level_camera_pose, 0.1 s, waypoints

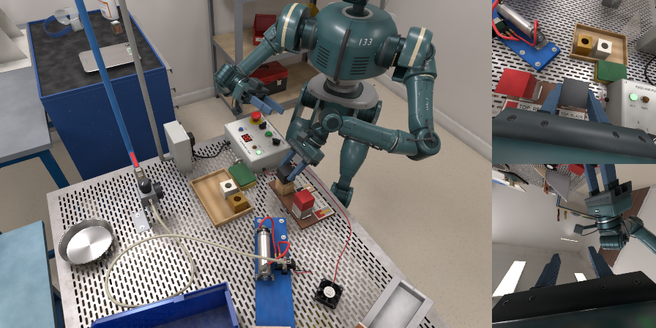R 85 597 775, 69 8 -72, 61 46 64, 53. L 134 789 710, -57 77 -29, -46 0 89, 44. Base. Camera 892, 0 73 68, 100 -1 0
R521649444569508428561546564053 L533697427443577471454500589044 B500500500

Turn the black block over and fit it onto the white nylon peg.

R521649444569510428561547564053 L534700428443577471454500589034
